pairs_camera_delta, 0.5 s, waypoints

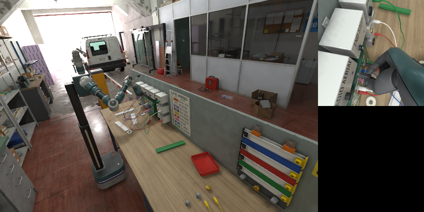R -164 -127 1662, 44 42 80, 43 68 -59, 3, tips 15 34 124, 16 59 125, 7 45 63, -10 43 56, -22 42 51. Base. Camera 1763, -11 -89 -44

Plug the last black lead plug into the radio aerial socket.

position x=+12 y=-4 z=+5 rotation rx=-0.2 ry=+0.3 rz=+0.3 grip=-2 thumb thumb_x=+1 thumb_y=+8 thumb_z=-2 index index_x=+1 index_y=-8 index_z=-2 middle middle_x=+0 middle_y=+0 middle_z=+0 ring ring_x=+0 ring_y=+0 ring_z=+0 little little_x=+1 little_y=-1 little_z=+1 | base forward=+0 left=+0 turn_left=+0.0
